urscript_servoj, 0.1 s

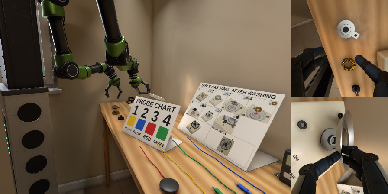R joints -39 33 58 -6 -88 69, 629 86 163, 63 -37 -68, 59 -34 73, 0, tips 0 -5 142, 12 8 146, -12 8 146. L joints 19 1 99 28 -83 118, 488 323 118, -7 10 -99, 73 -68 -12, 62, tips 0 40 145, 12 -39 147, -12 -39 147. Torso joints 838. Base. Camera -200 -732 359, 69 70 -19, 71 -70 1
servoj([-0.6819, 0.5699, 1.0062, -0.1125, -1.5343, 1.2086]) # right
rq_move(255) # right
set_thumb([0.000, -0.005, 0.142]) # right
set_index([0.012, 0.008, 0.146]) # right
set_middle([-0.012, 0.008, 0.146]) # right
servoj([0.3289, 0.0246, 1.7237, 0.4955, -1.4479, 2.0667]) # left
rq_move(129) # left
set_thumb([0.000, 0.040, 0.145]) # left
set_index([0.012, -0.039, 0.147]) # left
set_middle([-0.012, -0.039, 0.147]) # left
set_torso([0.838])
set_base([0.000, 0.000, 0.0000])

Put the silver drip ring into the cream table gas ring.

servoj([-0.6831, 0.5689, 1.0079, -0.1154, -1.5340, 1.2100]) # right
rq_move(254) # right
set_thumb([0.000, 0.017, 0.131]) # right
set_index([0.012, -0.026, 0.120]) # right
set_middle([-0.012, -0.027, 0.119]) # right
servoj([0.3562, 0.0480, 1.6612, 0.4770, -1.3052, 2.2140]) # left
rq_move(128) # left
set_base([0.000, 0.000, 0.0001])
